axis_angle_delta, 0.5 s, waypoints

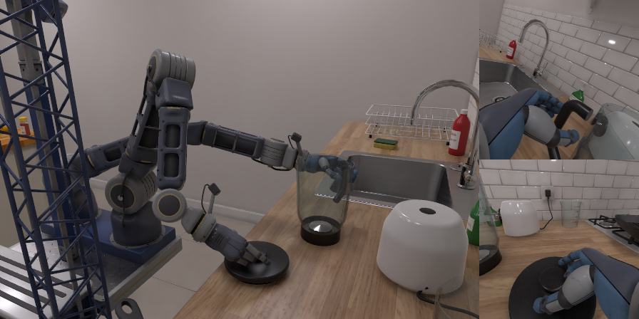R 129 -554 38, 64 -37 -67, -50 -87 0, 48, tips 13 -2 104, 13 81 105, 5 37 62, -8 33 55. L 427 -691 139, -53 -81 -26, -84 54 0, 44, tips 13 -11 105, 18 -68 105, 3 -68 105, -10 -68 102. Camera -488 -830 491, 85 43 -32, 44 -90 -2

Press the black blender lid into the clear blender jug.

right position: 0.0 0.0 0.0; gripper: 3.3; thumb: 0.0 0.9 0.0; index: 0.0 -1.3 0.0; middle: 0.0 -0.1 0.0; ring: 0.0 0.0 0.0
left gripper: 2.6; thumb: 0.0 -0.8 0.0; index: 0.0 1.0 0.0; middle: 0.0 1.0 0.0; ring: 0.0 1.0 0.0
